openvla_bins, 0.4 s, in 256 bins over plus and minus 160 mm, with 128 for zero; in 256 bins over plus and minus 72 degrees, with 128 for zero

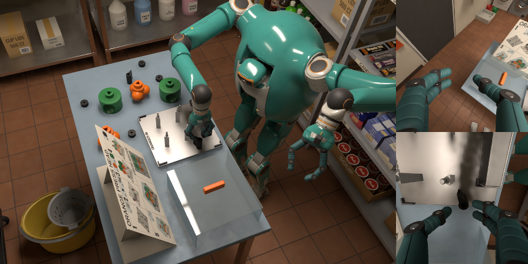R 4 9 1596, -4 61 79, 88 -35 32, 38, tips 0 -28 145, 12 26 146, -12 27 147. L 304 116 1179, -42 88 24, -82 -48 32, 39, tips 0 29 146, 12 -27 147, -12 -27 147. Base. Camera 1376, 3 -61 -79

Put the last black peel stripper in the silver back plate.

102 74 109 102 95 116 81 128 128 128 128 128 128 128 128 128 128 128 128 128 128 128 81 128 128 128 128 128 128 128 128 128 128 128 128
